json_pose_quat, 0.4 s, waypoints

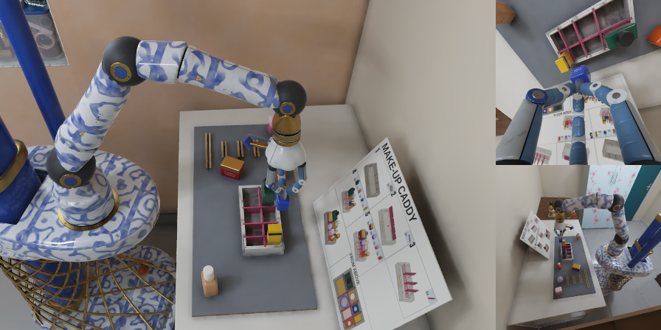R 569 46 204, 6 -12 -99, 64 76 -5, 9, tips 0 -12 147, 10 6 146, -11 7 147. Base. Camera 592 -624 1049, -11 65 -76, 98 18 2
{"arm": {"position": [0.569, 0.046, 0.204], "rotation": [0.047, 0.341, 0.938, -0.045], "gripper": 0.009, "thumb": [0.000, -0.012, 0.147], "index": [0.010, 0.006, 0.146], "middle": [-0.011, 0.007, 0.147]}, "base": [0.000, 0.000, 0.000]}

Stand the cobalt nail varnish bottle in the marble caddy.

{"arm": {"position": [0.549, 0.030, 0.187], "rotation": [0.043, 0.343, 0.937, -0.046], "gripper": 0.000, "thumb": [0.000, -0.001, 0.141], "index": [-0.004, -0.001, 0.137], "middle": [0.003, -0.003, 0.138]}}
